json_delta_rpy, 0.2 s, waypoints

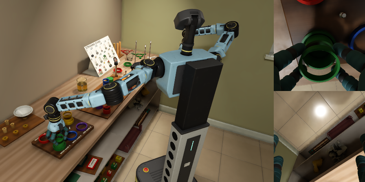R 394 -263 284, 0 0 -100, 0 100 0, 112, tips 19 -66 131, 19 66 131, -19 66 131, -19 -66 131. L 75 752 82, -1 0 -100, 50 -87 0, 36, tips 19 26 131, 19 -27 131, -19 -27 131, -19 26 131. Base. Camera -860 782 927, 76 -40 -51, -43 -90 6

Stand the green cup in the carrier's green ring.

{"right": {"position": {"x": -0.2, "y": -0.2, "z": 0.0}, "rotation": {"roll": 0.1, "pitch": -0.1, "yaw": 0.0}}, "left": {"position": {"x": 0.1, "y": 0.3, "z": -7.0}, "grip": 0.19, "thumb": {"thumb_x": -0.5, "thumb_y": -8.2, "thumb_z": -2.0}, "index": {"index_x": 0.0, "index_y": 13.2, "index_z": -3.7}, "middle": {"middle_x": 0.0, "middle_y": 14.0, "middle_z": -4.0}, "ring": {"ring_x": 0.0, "ring_y": -12.5, "ring_z": -3.2}}, "base": {"forward": 0.0, "left": -0.1, "turn_left": 0.0}}
